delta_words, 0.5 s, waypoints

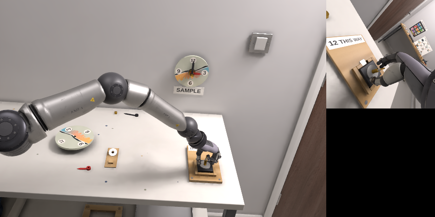R 207 778 868, 0 100 0, 97 0 23, 37, tips 12 14 105, 20 64 106, 5 63 106, -8 34 55. Base. Camera 830, 3 54 84, 100 -6 0

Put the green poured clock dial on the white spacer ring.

R left 67 up 63 away 26 tipnear 3 ccw 1 tipleft 11 close 14t500508500i500492500m500494500r500500500 B500500500
